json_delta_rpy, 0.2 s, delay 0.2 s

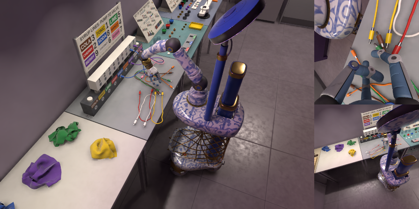R 382 -33 923, -55 5 -84, 83 -7 -55, 29, tips 0 28 102, 20 10 147, -16 7 147. Base. Camera -143 1226 2169, 27 -62 -74, -92 -39 -1

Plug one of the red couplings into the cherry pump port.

{"arm": {"position": {"x": 15.5, "y": 21.8, "z": 2.2}, "rotation": {"roll": 0.4, "pitch": 0.1, "yaw": 18.2}, "grip": 0.19}}
